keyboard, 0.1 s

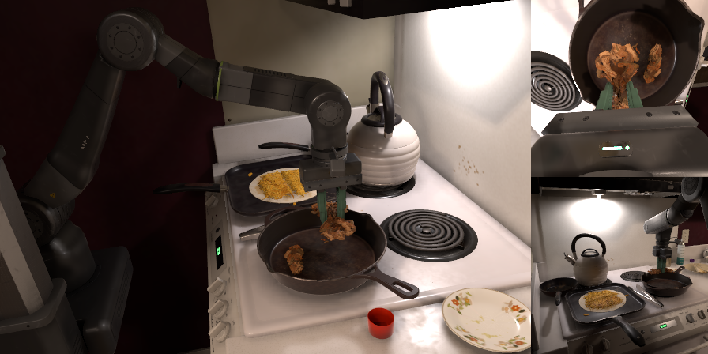R 87 452 738, 0 100 0, -99 0 -12, 24. Camera 557, -5 43 90, 99 10 0

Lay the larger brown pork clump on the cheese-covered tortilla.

> a1 w17 x1
